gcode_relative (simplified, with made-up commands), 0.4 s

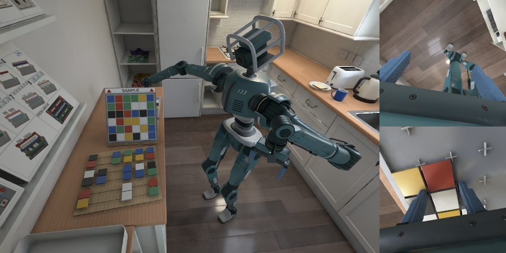R 395 -652 36, -1 0 -100, 90 -43 -1, 57. L 271 401 296, 0 0 -100, 34 -94 0, 110. Base. Camera 789 661 876, -41 -67 -62, -87 49 4

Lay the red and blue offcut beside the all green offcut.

T1 G91 G1 X-1.4 Y0.2 Z8.9 A0.0 B0.0 C0.0 S57.1
